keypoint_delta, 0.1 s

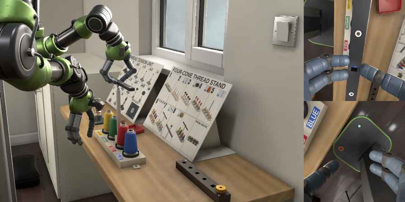R -215 396 994, 0 100 0, -42 0 -91, 48, tips 0 -33 145, 12 32 146, -12 32 146. L -119 260 1166, -3 100 -2, 90 4 44, 13, tips 0 15 128, 12 -15 130, -12 -15 130. Base. Camera 513, 0 27 96, 100 -1 0

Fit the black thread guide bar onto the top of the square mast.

R500500500498500496502500504t500500500i500500500m500500500 L500504501489500494512501505t500491495i500509495m500507496 B500500500
